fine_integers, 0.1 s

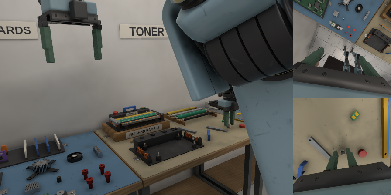R 352 -449 28, 0 0 -100, -36 -93 0, 26. L 426 284 387, 0 0 -100, 0 -100 0, 110. Base. Camera -39 533 384, 68 -70 -21, -73 -69 -5
35183,-44900,2760,-30845,5803,-22,2629,42559,28400,38665,31412,9,19,11000,0,0,0

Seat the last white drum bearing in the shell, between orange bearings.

35131,-44971,2060,-30909,5918,41,2629,42555,28406,38642,31411,9,18,11000,7,-21,-1
